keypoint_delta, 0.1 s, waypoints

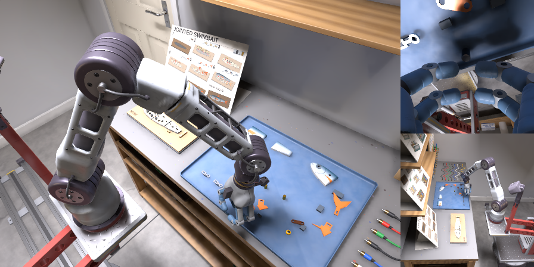R 28 765 389, -22 97 -11, 42 -1 -91, 17, tips 19 -16 131, 18 17 131, -18 16 130, -18 -16 131. Base. Camera 806, -7 72 69, 100 9 0

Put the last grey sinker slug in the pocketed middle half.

R500518500499499505502499497i500500500m500499501r500500500
